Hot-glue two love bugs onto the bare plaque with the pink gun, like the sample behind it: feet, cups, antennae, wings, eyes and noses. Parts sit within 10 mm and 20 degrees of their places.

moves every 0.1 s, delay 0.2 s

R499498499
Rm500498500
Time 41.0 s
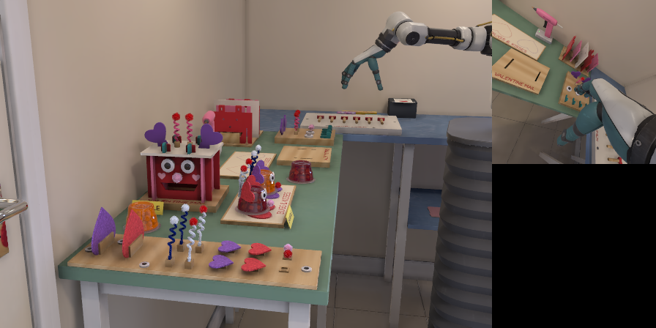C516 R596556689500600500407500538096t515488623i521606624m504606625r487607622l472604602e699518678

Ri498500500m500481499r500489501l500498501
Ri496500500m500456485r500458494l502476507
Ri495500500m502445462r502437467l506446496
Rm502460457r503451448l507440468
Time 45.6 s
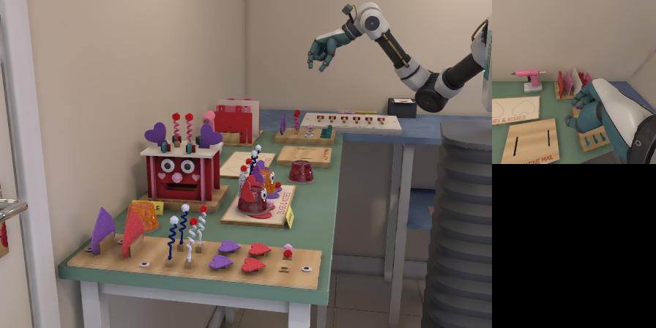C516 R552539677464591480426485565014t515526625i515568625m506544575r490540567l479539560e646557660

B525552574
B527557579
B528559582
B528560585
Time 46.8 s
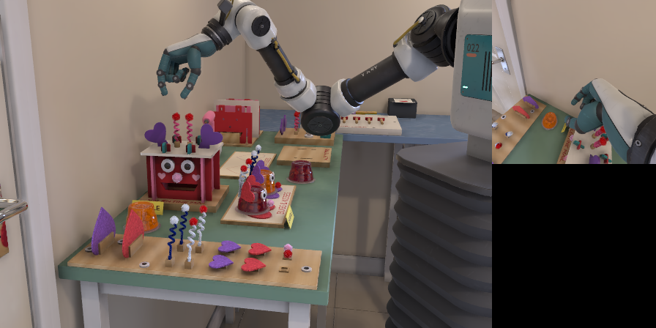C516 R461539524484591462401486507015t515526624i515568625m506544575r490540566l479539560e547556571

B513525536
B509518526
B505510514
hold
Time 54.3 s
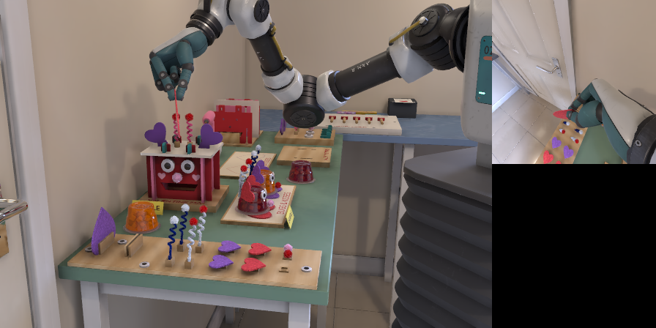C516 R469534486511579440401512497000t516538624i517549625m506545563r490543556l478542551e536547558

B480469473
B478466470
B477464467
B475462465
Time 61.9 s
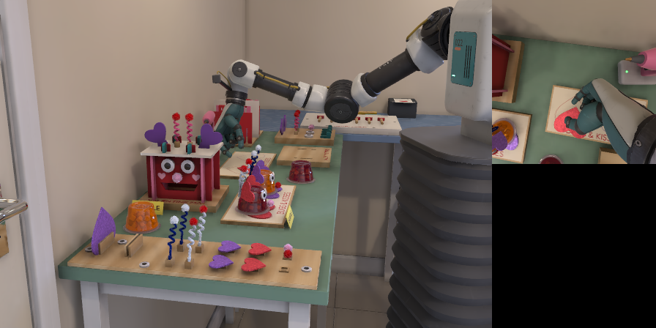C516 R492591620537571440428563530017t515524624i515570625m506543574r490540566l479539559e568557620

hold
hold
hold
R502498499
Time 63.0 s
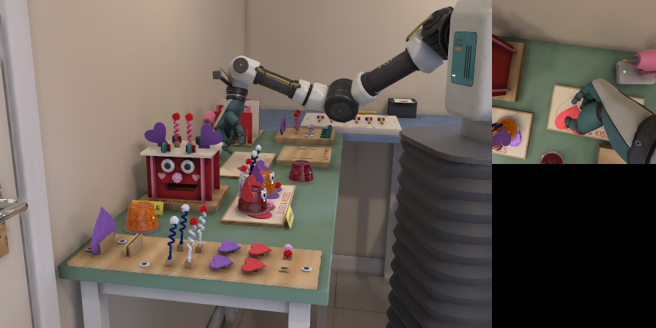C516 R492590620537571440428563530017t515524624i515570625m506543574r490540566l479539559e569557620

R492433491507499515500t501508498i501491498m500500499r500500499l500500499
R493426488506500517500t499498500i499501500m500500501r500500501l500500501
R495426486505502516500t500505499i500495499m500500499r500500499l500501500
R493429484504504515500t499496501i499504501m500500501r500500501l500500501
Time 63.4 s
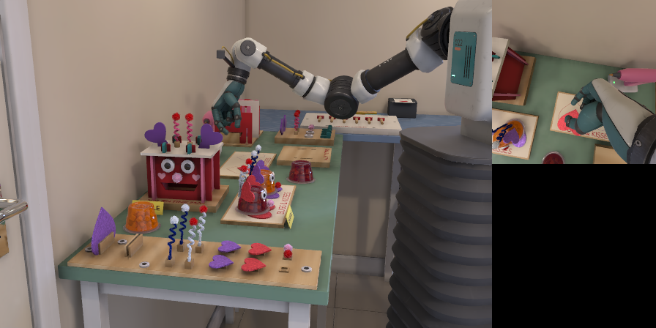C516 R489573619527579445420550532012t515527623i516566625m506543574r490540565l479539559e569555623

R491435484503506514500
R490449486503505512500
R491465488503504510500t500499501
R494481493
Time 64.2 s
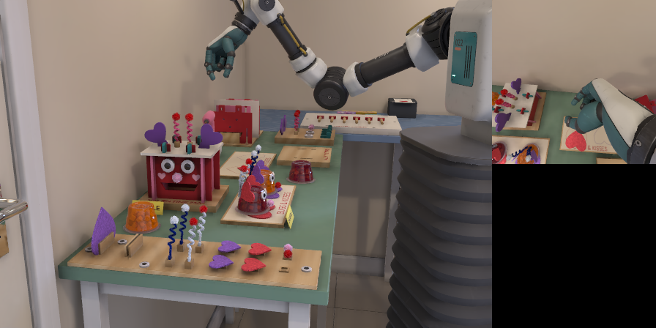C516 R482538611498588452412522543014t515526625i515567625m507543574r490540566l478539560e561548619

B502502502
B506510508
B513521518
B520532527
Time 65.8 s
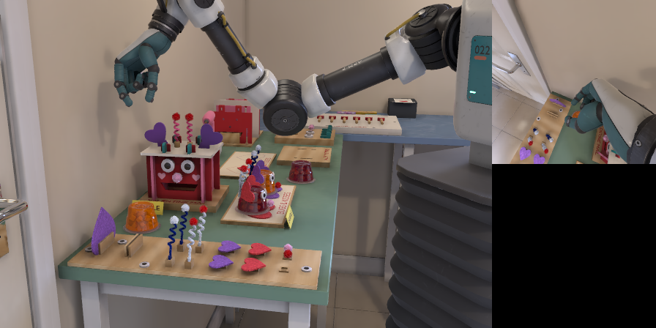C516 R448538495514588454403522512014t515526625i515567625m507543574r490540566l478539560e521548528

hold
hold
hold
hold
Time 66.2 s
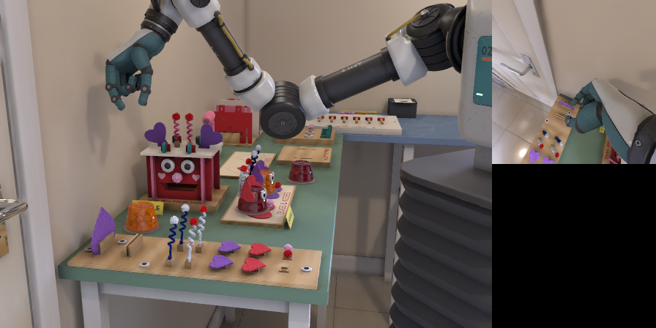C516 R448538491515588454403522511014t515526625i515567625m507543574r490540566l478539560e520548526

hold
hold
hold
hold
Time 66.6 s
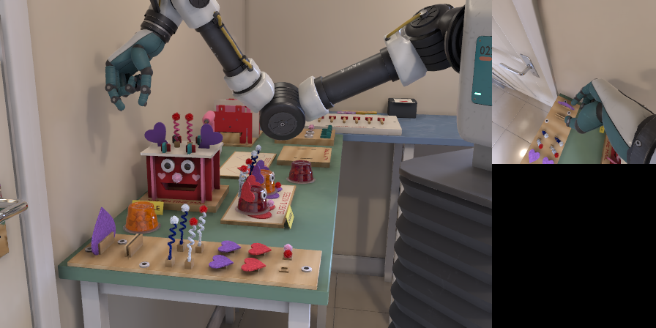C516 R447538490515588454403522511014t515526625i515567625m507543574r490540566l478539560e520548524

R498509499502502502500
R495521496504503504500
R491536493507505507500
R488544493509507509500
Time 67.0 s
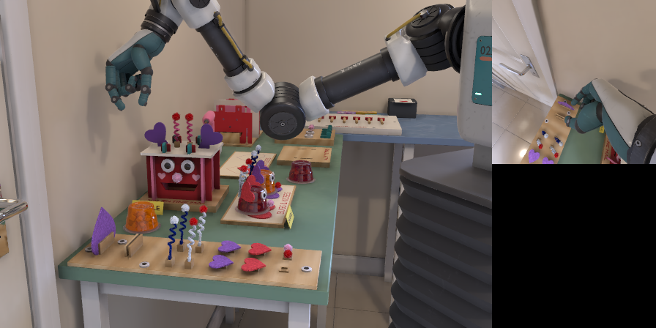C516 R447539491514588454403521512014t515526625i515567625m507543574r490540566l478539560e520549524

R486551492510508510500
R485552493511508510500
R486550493510508509500
R487545494509507508500
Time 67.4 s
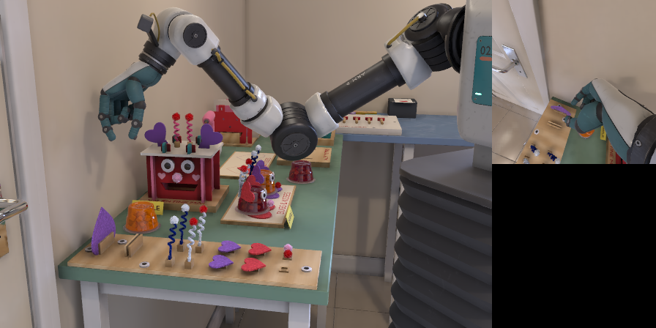C516 R442555488501593463403510521014t515526625i515567625m507543574r490540566l478539560e526560518

R491533495507506507500
R494522496505504505500
R498510498
R500503499501501501500
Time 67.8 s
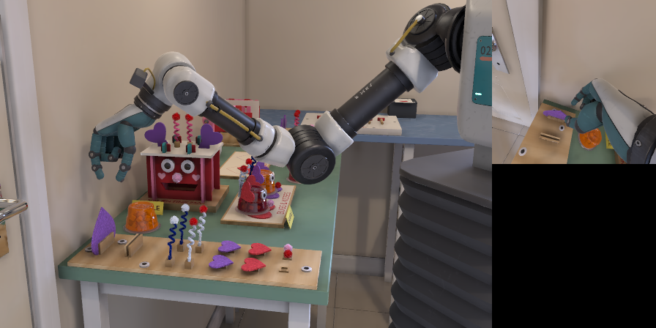C516 R436573487489596475405497530014t515526625i515567625m507543574r490540566l478539560e533569509

hold
R501498499
hold
R501503498
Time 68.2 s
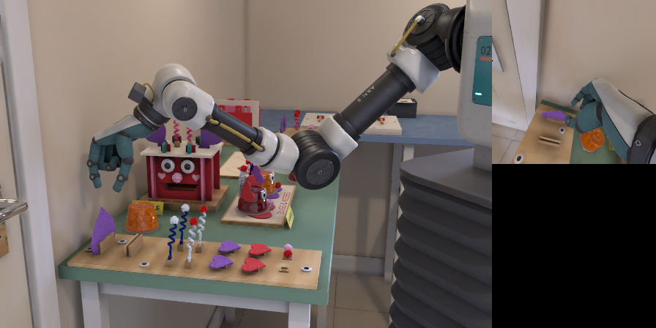C516 R435577486486596477405494532014t515526625i515567625m507543574r490540566l478539560e534570507

R500512496
R499521495
R497526494
R498523494
R499518494
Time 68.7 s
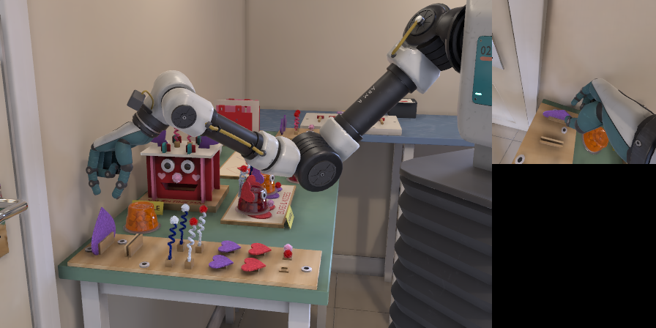C516 R434581485486596477405494532014t515526625i515567625m507543574r490540566l478539560e535571506

R500509497
hold
hold
hold
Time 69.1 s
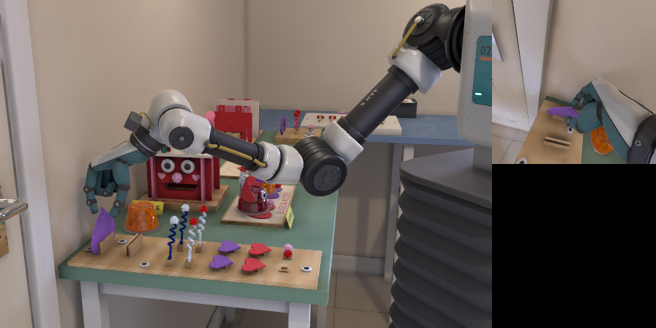C516 R433589484486596477405494532014t515526625i515567625m507543574r490540566l478539560e537573505

Rt500506500i500496500
hold
Rt500506500i500495500
Rt500505500i500495500
Rt500505500i500495500
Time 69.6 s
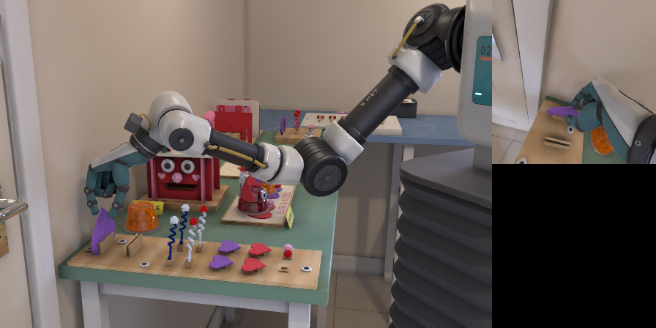C516 R433589484486596477405494532008t515531625i515564625m507543574r490540566l478539560e537573505

Rt500505500i501495500
Rt500505500i501495500
Rt500505500i501495500
Rt500506500i500495500
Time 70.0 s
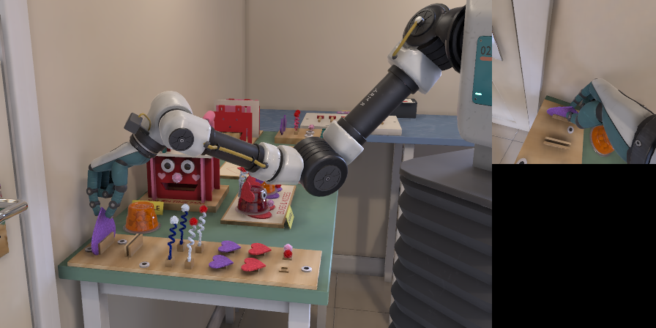C516 R433589484486596477405494532000t515537625i516558626m507543574r490540566l478539560e537573505

Ri500495500
Rt500505498i500496498r500500499l501500499
Rt501509496i502492496m500500497r500500498l501501498
R501497499t501513495i502489495r500500497l501500497
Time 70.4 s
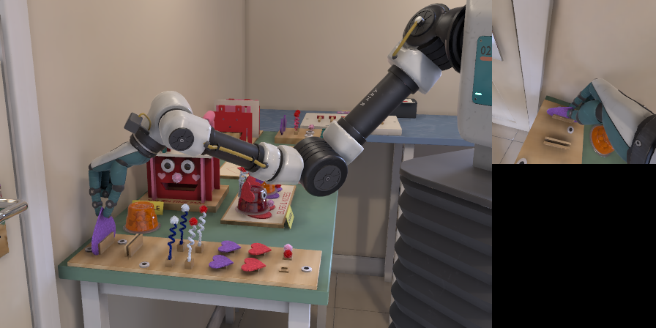C516 R433589484486596477405494532000t515540625i516555626m506543574r490540566l478539560e537573505

R501486499t501512496m500500497r500500497l501500497
R501474499t501511496m500500497r500500497
R501467500m500500497r500500497l501500497
R502470500m500500497r500500497
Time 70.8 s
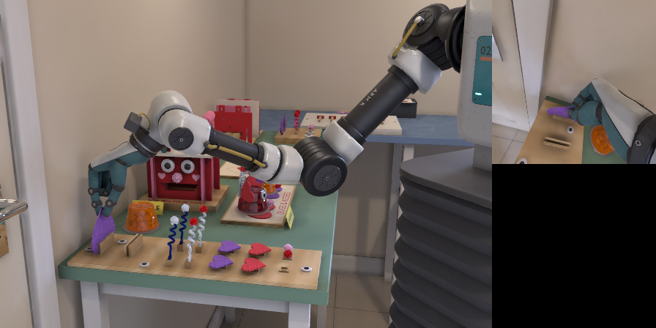C516 R433588483486596477405494532000t515542624i516554625m507543571r490540563l479539557e537573504

R502480500
Rm500500497r500501497l500500498
hold
R501498500m500500497l500501498
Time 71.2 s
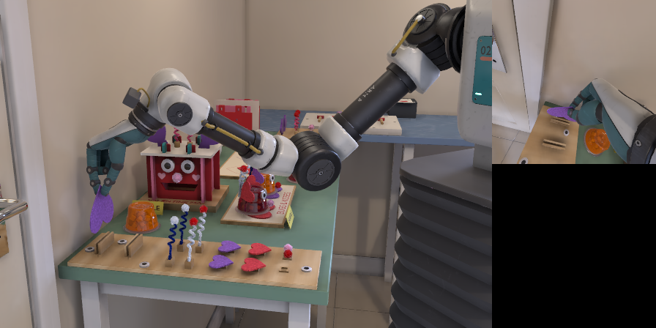C516 R433577483486596477405494532000t515542624i516554625m507544568r490540560l480539554e533570504

hold
Rm500501498r499501499l500501499
R502496501
R505486507499502500500
R510472515497503500500m500501499r500501499l500501499
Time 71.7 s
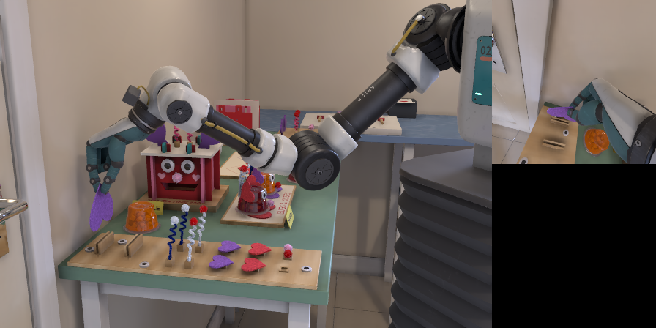C516 R433577484486596477405494532000t515542624i516554625m507544564r490541557l479540552e533570504

R517456523496504499500
R522445528497504499500
R523438530498503500500
R521437530500502501500
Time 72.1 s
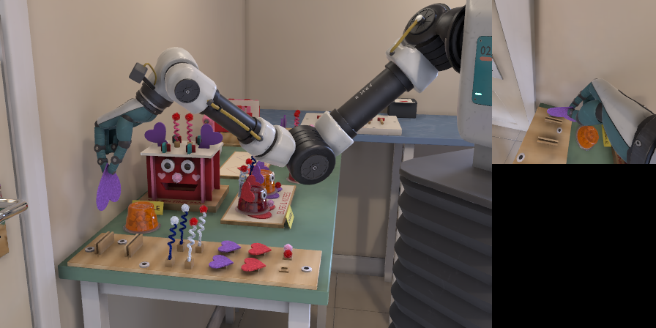C516 R437567490486596474407496536000t515542624i516554625m507546563r490542556l478541551e532568509

R515436531502501503500
R508437533503500505500
R499442537504497507500
R494450540504495508500
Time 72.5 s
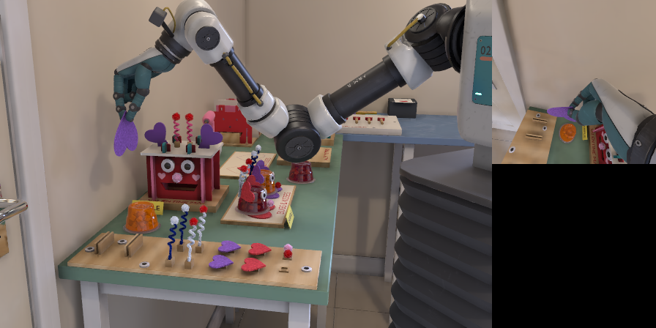C516 R444541503481595476408492538000t515542624i516554625m507546563r490542556l478541551e526557525

R494466537504494506500
R497480529503495504500
R499492516
R500496505500498501500
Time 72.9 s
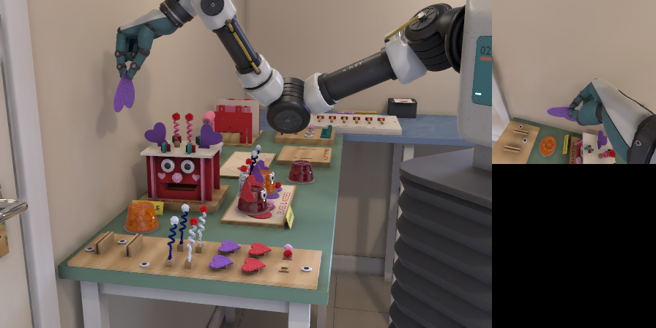C516 R441527516476595479407483532000t515542624i516554625m507546563r490542556l478541551e525547537

hold
hold
hold
hold
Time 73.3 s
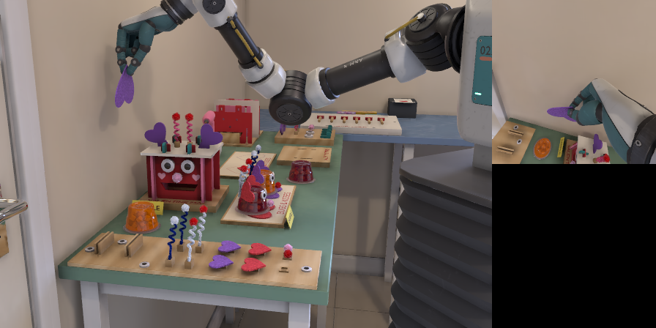C516 R441526519475594478406482530000t515542624i516554625m507546563r490542556l478541551e527544544

hold
hold
R501499499
hold
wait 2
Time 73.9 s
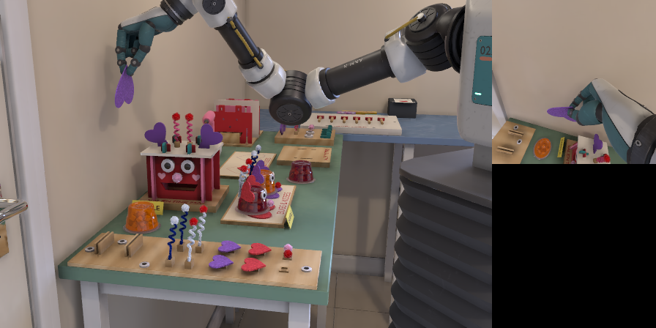C516 R441526519475594478406482530000t515542624i516554625m507546563r490542556l478541551e527544544

hold
B498498498
R501497499 B496493494
B492488490
B489483485
B485479481
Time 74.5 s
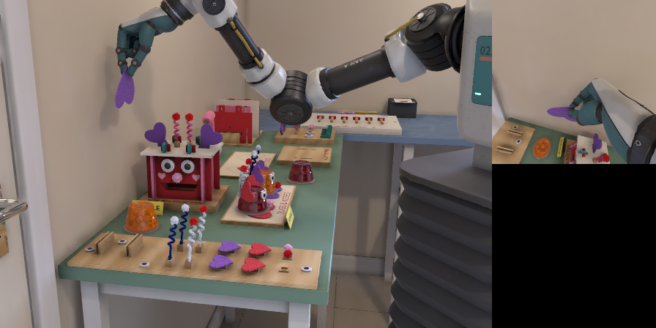C516 R441526522475594479407482531000t515542624i516554625m507546563r490542556l478541551e528544549

B482474478
B480470475
B478468472
B476466470
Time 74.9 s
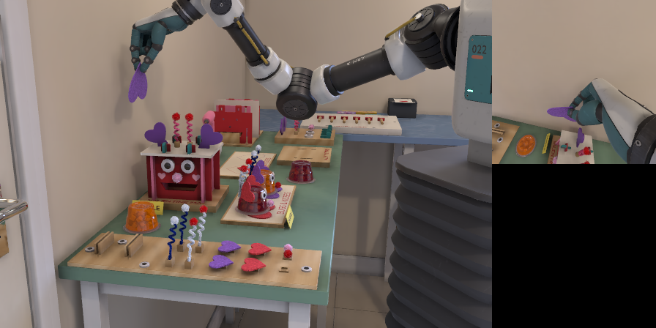C516 R445526540474594480408482535000t515542624i516554625m507546563r490542556l478541551e533544561

B475464469
B474463468
B474463466
B474463467
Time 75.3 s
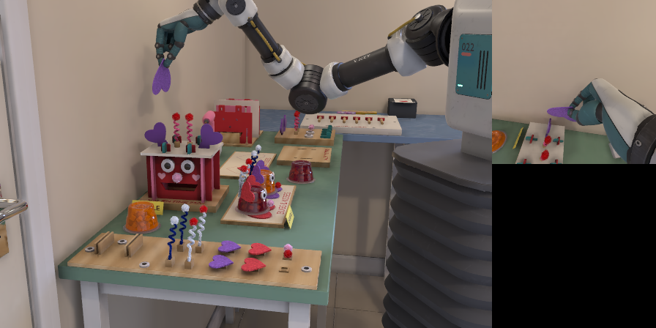C516 R453526571472594482411482543000t515542624i516554625m507546563r490542556l478541551e542544584

B475464468
B476466470
B478468472
B480470474
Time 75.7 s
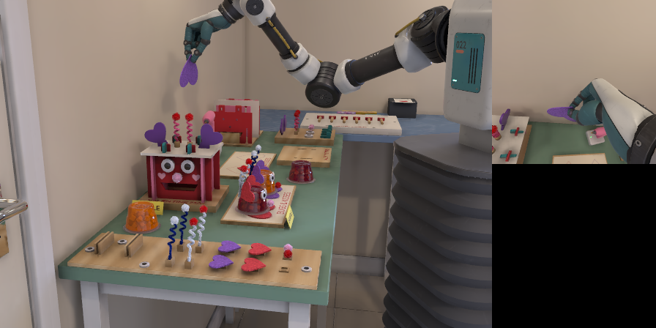C516 R466526604471594485416482551000t515542624i516554625m507546563r490542556l478541551e556544608

B482474478
B485479481
B488483485
B492488489
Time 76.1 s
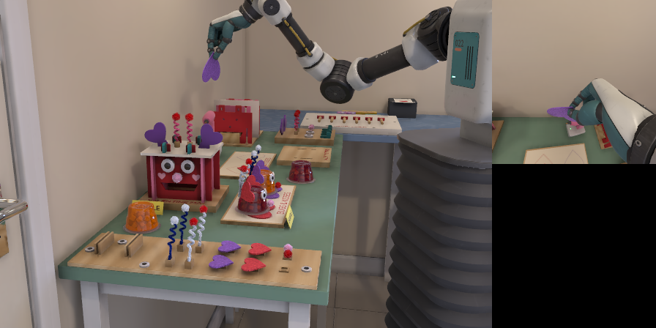C516 R479526630470594487420482557000t515542624i516554625m507546563r490542556l478541551e568544627

B496493494
R499499498
Rt502510497i502488496r500501499
hold
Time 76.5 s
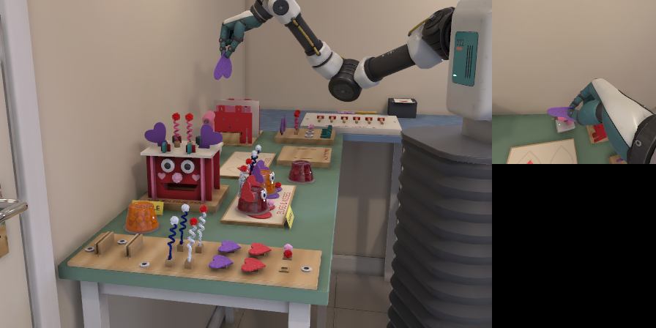C516 R486526641469594488422482560000t515542624i516554625m507546563r490542556l478541551e574544635

hold
hold
R507511505498498493500
R512526508496496486500
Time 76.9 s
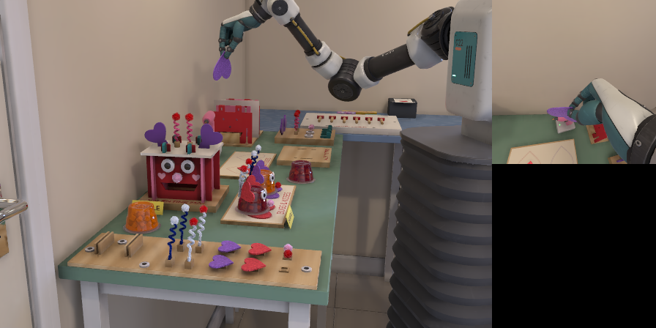C516 R485526641469594488422482560000t515541625i516554625m507546563r490543556l478541551e575544636

R516544511494493479500
R516555511492492478500
R517562511492490478500
R518562510492490481500
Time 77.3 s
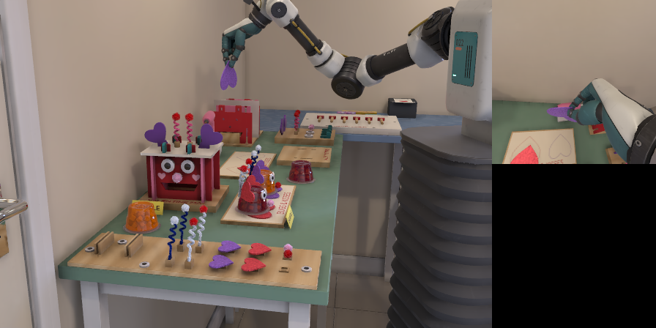C516 R490538644489598481417501555000t515541625i516554625m507546563r490543556l478541551e579543640

R518550509494491485500
R517538508496493488500
R516530507497494490500
R517531508497495490500
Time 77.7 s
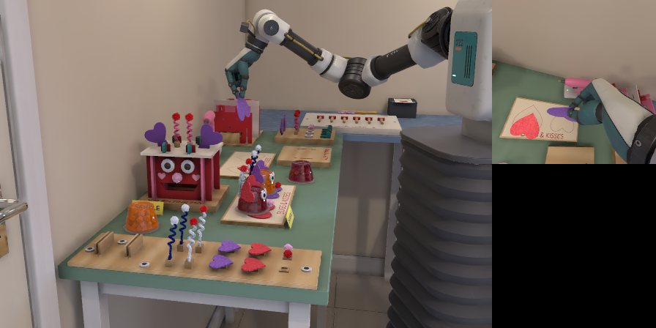C516 R496559647513595473414524545000t515541625i516554625m507546563r490543556l478541551e583544642

R520540509496495488500
R522546509494494486500
R520543506494495487500
R515530503495497491500
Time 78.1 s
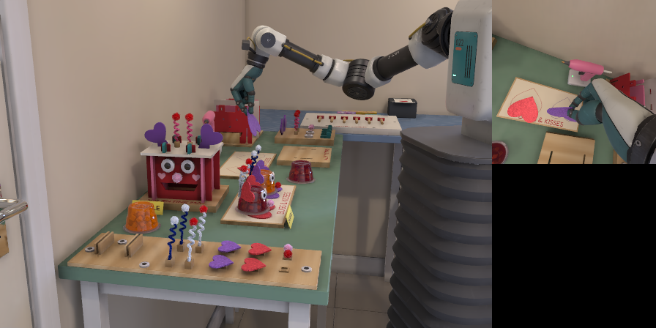C516 R504574651531590469416541536000t515541625i516554625m507546563r490543556l478541551e586546642

R508515500
hold
hold
hold
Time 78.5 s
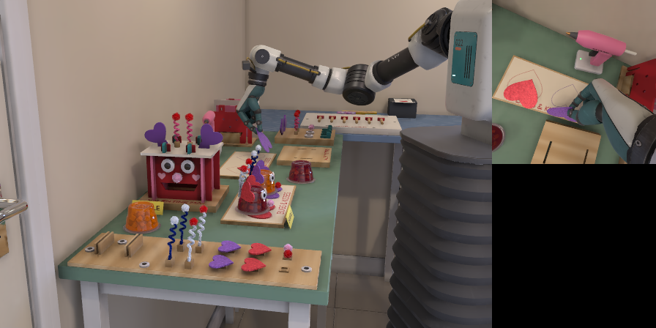C516 R509585653541584466420552530000t515541625i516554625m507546563r490543556l478541551e585549640

hold
R499506500501500498500
R498513500501500497500
R498516499501500497500
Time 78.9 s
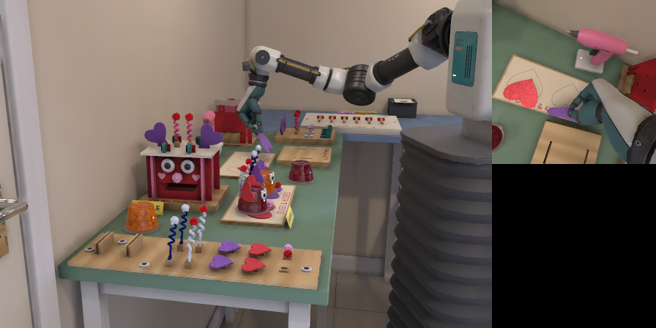C516 R509585653541584466420551530000t515541625i516554625m507546563r490543556l478541551e585549640

R500511500501500498500
R501505500
hold
hold
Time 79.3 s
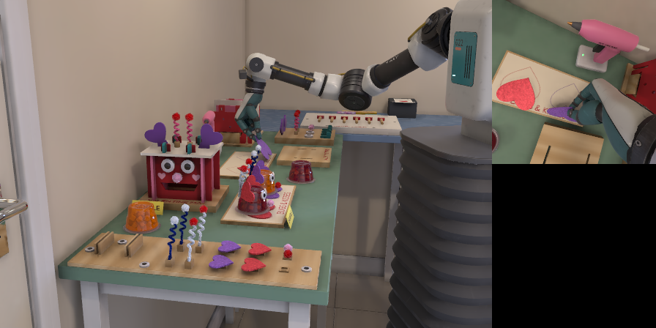C516 R508591653544583467422554530000t515541625i516554625m507546563r490543556l478541551e582552636

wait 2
Rt501508497i501492497
Rt500503499i500497499
Rt500499500i500501500
Rt500497500i500503500
Rt500495500i499505500
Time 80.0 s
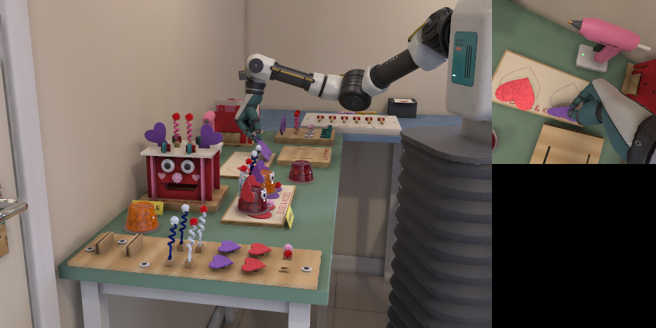C516 R508591653544583467422554531000t515541625i516554625m507546563r490543556l478541551e581552636

Rt501483499i499516499m500498504r500498504l500500503
Rt500485500i499513500m500499504r500499503l500499503
Rt500490500m500500505r500498507l501498506
Rm500500503r500499504l500499504
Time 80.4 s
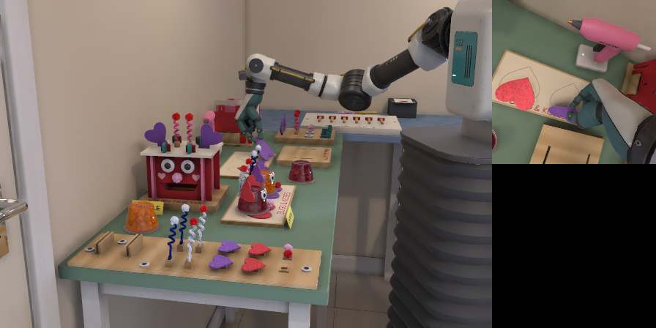C516 R508591653544583467422554531004t515534625i516561625m507545564r490542556l478541551e581552636

Rm500500503l500500503
R501499499m499501503r500500502l500500502
R499504499t500501500m500500502
R496510498m500500502r500500502l500500502
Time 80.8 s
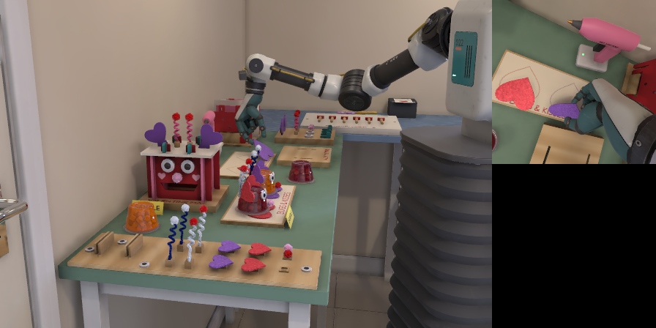C516 R508591653544583467422554531018t515524625i515570625m507544570r490540562l478540557e581552636

R493515498i500499500m500500502r500500502
R491518499l501500501
R489516500m500500502
R489514500
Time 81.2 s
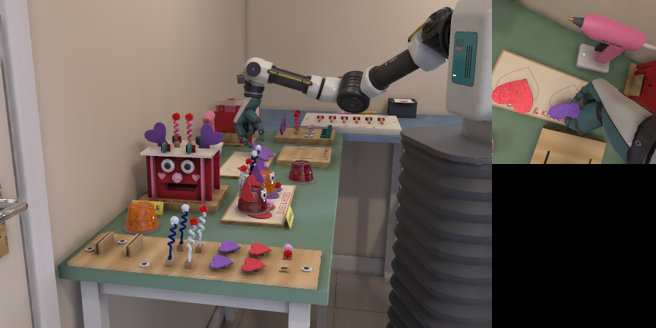C516 R507595653544583467422554530018t515524625i515570625m506544572r490540565l478540559e579553633

R487507501m500499501
R486500502m500499501
R488487501
R494476500
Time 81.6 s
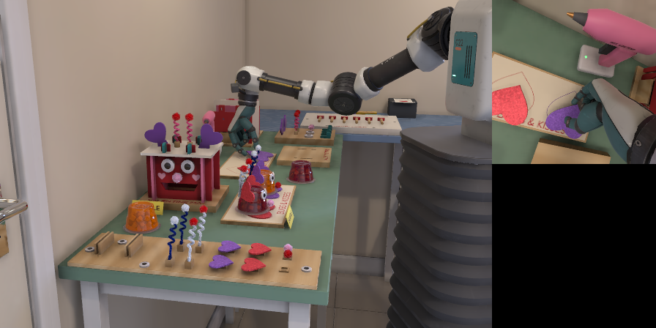C516 R502601653545583466422554530017t515525625i515569625m506544574r490540566l479540559e572553627

R499469500
R502470500
R502480499
R502490498
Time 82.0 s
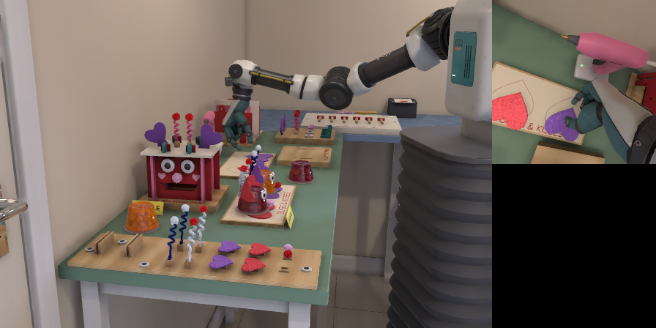C516 R498595654544583467422554531017t515525625i515569625m506543574r490540566l479540559e566548625

hold
hold
hold
hold
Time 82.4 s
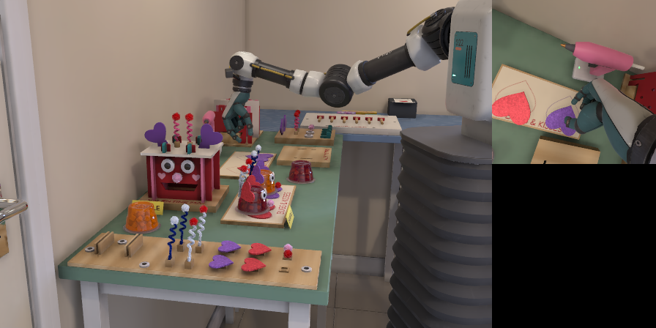C516 R498590654544583467422554531017t515525625i515569625m506543574r490540566l479540559e566547625

hold
hold
R502498498
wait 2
R502497499
hold
Rt500499500i500502501m500500501
Rt500491502i500511502m499501512r500500504l500499501
Rt500478501i502521501m498510531r499501525l501497513
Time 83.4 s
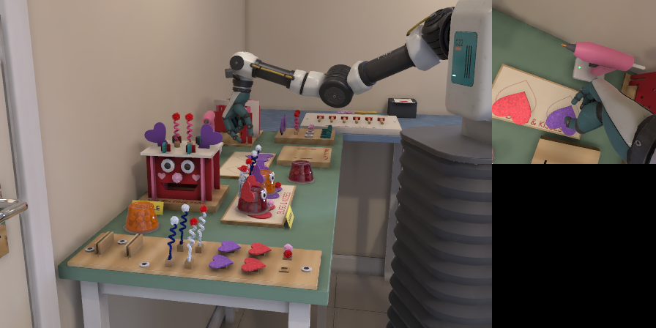C516 R498590654544583467422554531017t515525625i515569625m506543574r490540566l479540559e566548626

Rt500470499i502526499m497538546r496527551l499508537
Rt500473497i504524497m498559536r497555549l495541546
Ri504515497m500551517r498558527l491561529
Rm501524501r501540505l494551506
